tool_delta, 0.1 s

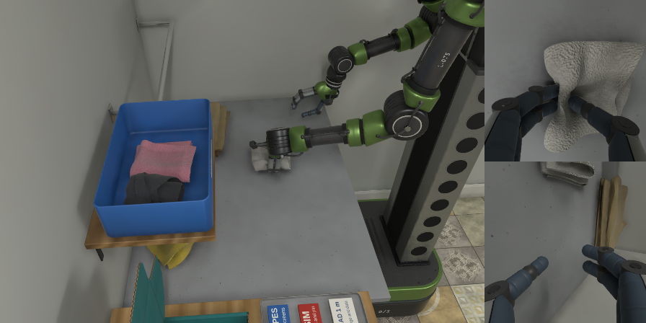R 189 914 1252, -77 64 -3, -64 -77 -3, 43, tips 0 -30 146, 12 30 147, -12 30 147. L 74 979 1029, -6 97 23, 4 -22 97, 11, tips 0 12 142, 12 -15 145, -12 -16 145. Base. Camera 1001, -2 68 73, 100 3 0

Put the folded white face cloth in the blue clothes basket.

R500500500500500500501t500501500i500500500m500500500 L499504501500500500489t500491497i500509498m500510497 B500500500
